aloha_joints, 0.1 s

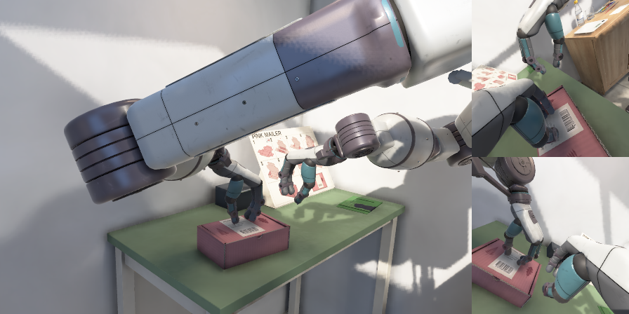R joints 43 48 -70 137 -3 -95 83, 502 -125 966, 27 -5 -96, 95 -17 28, 24, tips 21 36 153, 30 80 155, 6 80 155. L joints 67 33 -79 92 92 -59 -51, 593 -27 898, 1 -1 -100, 17 99 -1, 31, tips 21 -32 153, 30 -83 154, 6 -83 155. Torso joints 565. Base. Camera -67 669 1267, 69 -69 -21, -70 -71 3
[1.174, 0.569, -1.372, 1.612, 1.611, -1.027, -0.885, 0.26, 0.021, -0.032, 0.153, 0.030, -0.083, 0.154, 0.006, -0.083, 0.155, 0.759, 0.832, -1.215, 2.386, -0.057, -1.655, 1.441, 0.20, 0.021, 0.036, 0.153, 0.030, 0.080, 0.155, 0.006, 0.080, 0.155, 0.565, 0.000, 0.000, 0.000]

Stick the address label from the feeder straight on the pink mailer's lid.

[1.161, 0.566, -1.375, 1.599, 1.611, -1.019, -0.900, 0.26, 0.021, -0.032, 0.153, 0.030, -0.084, 0.155, 0.006, -0.083, 0.155, 0.749, 0.981, -1.176, 2.452, 0.003, -1.586, 1.457, 0.20, 0.021, 0.036, 0.153, 0.030, 0.080, 0.155, 0.006, 0.080, 0.155, 0.564, 0.000, 0.000, 0.000]
